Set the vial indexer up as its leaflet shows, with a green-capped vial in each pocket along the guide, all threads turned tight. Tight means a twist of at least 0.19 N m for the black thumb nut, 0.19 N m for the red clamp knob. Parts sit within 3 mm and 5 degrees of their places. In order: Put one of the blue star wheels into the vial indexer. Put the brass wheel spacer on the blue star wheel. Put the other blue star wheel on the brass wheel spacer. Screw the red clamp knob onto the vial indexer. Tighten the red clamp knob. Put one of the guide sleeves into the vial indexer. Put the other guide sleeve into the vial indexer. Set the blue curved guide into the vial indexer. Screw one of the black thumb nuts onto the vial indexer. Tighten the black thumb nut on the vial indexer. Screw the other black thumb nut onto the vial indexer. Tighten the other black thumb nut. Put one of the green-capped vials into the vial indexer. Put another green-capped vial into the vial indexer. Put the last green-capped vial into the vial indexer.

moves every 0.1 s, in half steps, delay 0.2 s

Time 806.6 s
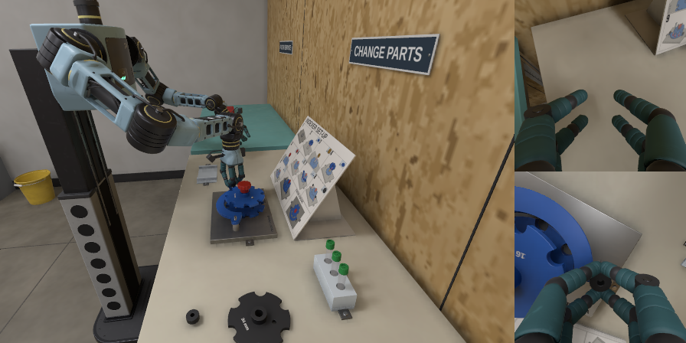C527 R476616462499600499462500593000t519496630i519506630m481506630r481495630e436547399 L482607557562576482473500404031t519524631i519477631m481476631r481523631e374557587

R499502498500658500500
R497502499500658500500
R498500501500658500500
R498500501499656498500
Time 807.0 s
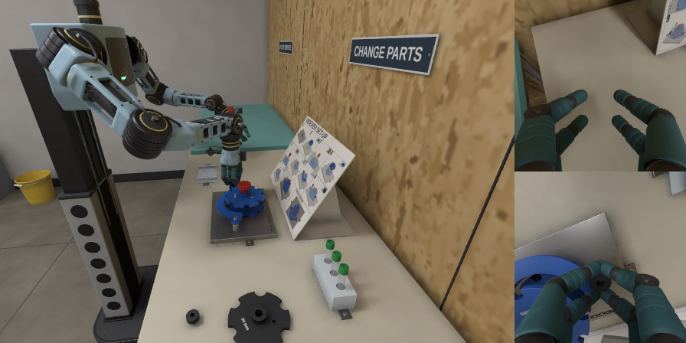C527 R475616462499600501543499590000t519495630i519506630m481506630r481495630e433552399 L482607557562576482473500404031t519524631i519477631m481476631r481523631e374557587

R498500501499656498500e477528512
R497500499499656498500
R497502499500656500500
R497500499500656500500
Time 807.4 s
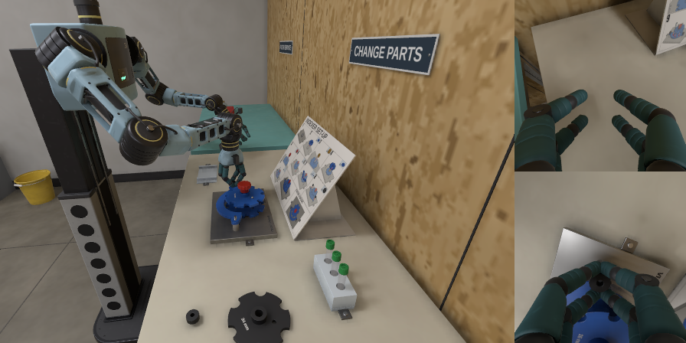C527 R475616462500600501595500530000t519495630i519506630m481506630r481495630e429556401 L482607557562576482473500404031t519524631i519477631m481476631r481523631e374557587

R498500501500656500500
R498500501499656498500
R498502501499656498500e471530531
R498502501499656498500
